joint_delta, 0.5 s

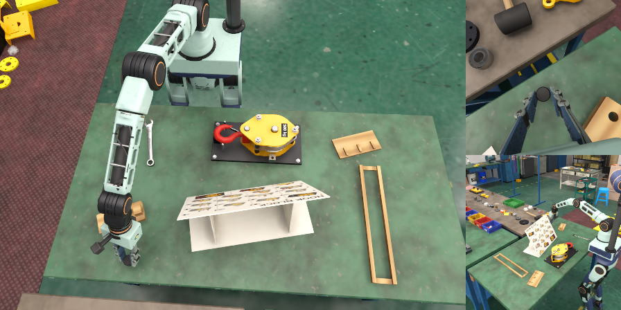R joints 11 69 1 50 -5 39 9, 791 -144 56, 36 -10 -93, -28 -96 0, 33. Torso joints 431. Base. Camera 913 221 1096, -44 -5 -90, -7 100 -2

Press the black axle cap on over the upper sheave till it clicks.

R502471504506501524492493
